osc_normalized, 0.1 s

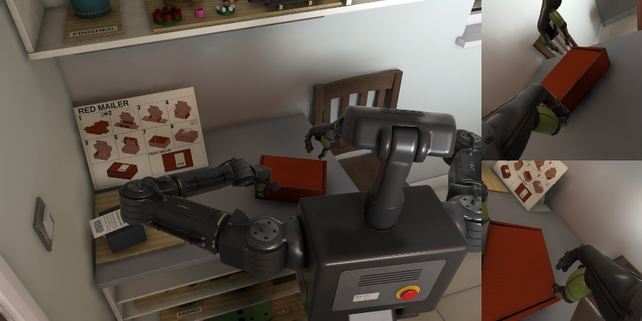R 566 -40 901, 3 12 -99, 82 56 9, 31, tips 15 23 124, 24 67 125, 6 71 125, -10 40 66, -21 39 59. L 444 161 855, 8 -5 -100, -82 57 -9, 0, tips 14 -40 124, 24 -48 125, 6 -49 125, -10 -41 60, -21 -40 55. Base. Camera -445 299 1794, 75 -6 -66, -11 -99 -3

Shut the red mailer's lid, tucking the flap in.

[0.072, -0.044, -0.008, -0.010, -0.021, 0.142, 0.51, 0.000, 0.007, 0.000, 0.000, -0.009, 0.000, 0.000, -0.010, 0.000, 0.000, 0.000, 0.000, 0.000, 0.000, 0.000, 0.000, -0.002, -0.031, 0.000, 0.000, 0.000, 0.99, 0.000, 0.000, 0.000, 0.000, 0.000, 0.000, 0.000, 0.000, 0.000, 0.000, 0.000, 0.000, 0.000, 0.000, 0.000, 0.000, 0.000, 0.000]
